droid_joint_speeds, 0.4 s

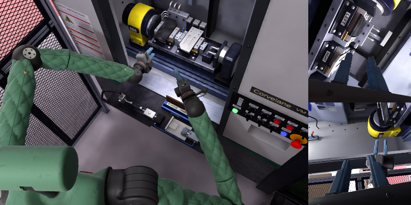R joints -12 43 18 137 47 -34 89, 636 -409 367, 94 33 -4, 1 -14 -99, 33. L joints 100 1 -126 93 4 -57 50, 866 -282 258, 87 -43 -24, 33 14 93, 28. Torso joints 763. Base. Camera -94 -385 1468, 47 7 -88, -3 -100 -9

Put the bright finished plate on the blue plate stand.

[-0.24, -0.27, -0.04, -0.18, -0.03, 0.39, -0.11, 0.70, -0.26, -0.21, 0.00, -0.44, -0.71, 0.15, -0.13, 0.75, 0.001, 0.000, 0.000, 0.000]
